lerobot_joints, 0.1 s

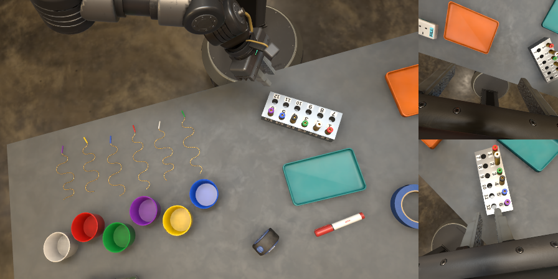R joints 101 43 -110 123 -48 -15 117, 515 -170 166, 33 37 -87, 74 -67 0, 23. L joints 119 12 -124 73 -72 35 148, 617 181 289, 0 0 -100, 0 -100 0, 110. Torso joints 767. Camera 800 -336 865, -26 -4 -96, 35 93 -13
{"right_j1.pos": 100.7, "right_j2.pos": 42.6, "right_j3.pos": -110.3, "right_j4.pos": 122.8, "right_j5.pos": -48.5, "right_j6.pos": -15.1, "right_j7.pos": 117.2, "right_grip.pos": 21, "left_j1.pos": 119.3, "left_j2.pos": 11.7, "left_j3.pos": -123.9, "left_j4.pos": 73.2, "left_j5.pos": -72.3, "left_j6.pos": 35.2, "left_j7.pos": 148.3, "left_grip.pos": 100, "t1.pos": 766.9}

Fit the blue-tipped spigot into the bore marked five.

{"done": true}
